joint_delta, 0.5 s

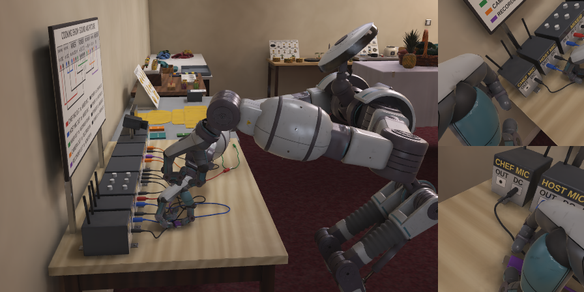R joints 118 2 -92 76 -123 53 -106, 810 342 2, -10 32 -94, 96 29 0, 13, tips 24 35 133, 26 82 135, 9 54 93. L joints 139 74 -89 84 100 -68 -12, 784 557 231, 0 0 -100, -93 37 0, 6, tips 24 -39 133, 26 -77 135, 9 -55 92. Torso joints 292. Base. Camera 793 1691 702, -8 -95 -30, -100 9 0

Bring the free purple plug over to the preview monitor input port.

R499513500506502496494499t500500500i500500500m500501501 L500500500500500500500501t500501500i500500500m500500500 B500500500
